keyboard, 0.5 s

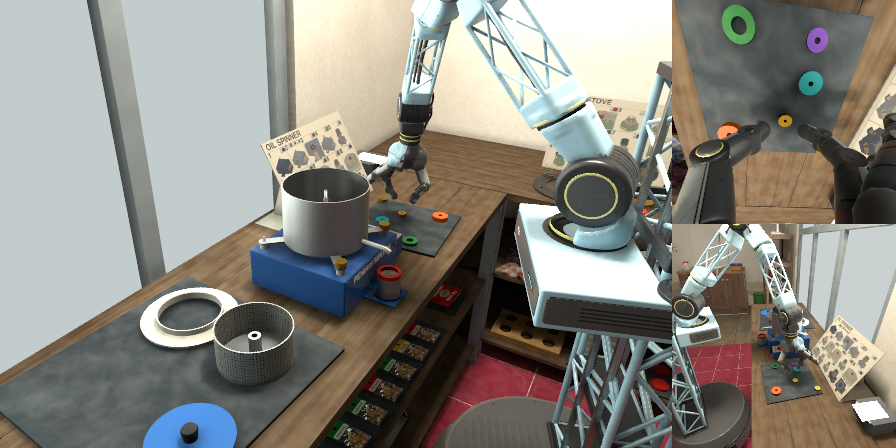R 212 658 1458, -1 99 10, -91 -6 41, 35, tips 0 -30 176, 30 124 157, 0 28 178, -30 124 157. Base. Camera 755, 1 46 89, 100 -1 0

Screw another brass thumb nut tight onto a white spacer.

> d4 f24 w19 e1
